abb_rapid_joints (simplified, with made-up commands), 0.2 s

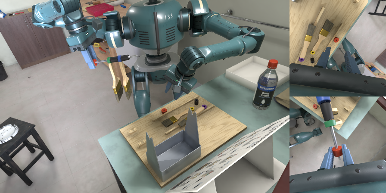R joints 138 55 -112 101 -57 95 -33, 417 -254 1115, 5 13 -99, 98 -21 2, 23. L joints 85 26 -81 91 -69 90 -152, 416 26 936, -33 -30 -89, -53 -72 44, 39. Torso joints 331. Base. Camera 1069 -49 1433, -79 -5 -61, 4 99 -13
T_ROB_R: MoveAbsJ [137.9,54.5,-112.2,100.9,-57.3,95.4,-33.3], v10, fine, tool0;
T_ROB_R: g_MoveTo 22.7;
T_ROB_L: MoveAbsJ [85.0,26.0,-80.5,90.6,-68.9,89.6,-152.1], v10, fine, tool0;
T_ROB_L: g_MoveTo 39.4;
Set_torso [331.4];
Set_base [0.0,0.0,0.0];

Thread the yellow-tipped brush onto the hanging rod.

T_ROB_R: MoveAbsJ [137.9,54.6,-112.2,100.9,-57.2,95.3,-33.3], v10, fine, tool0;
T_ROB_R: g_MoveTo 0.0;
T_ROB_L: MoveAbsJ [85.3,27.0,-83.1,95.8,-74.9,89.4,-154.2], v150, fine, tool0;
Set_base [-0.1,-0.1,0.0];
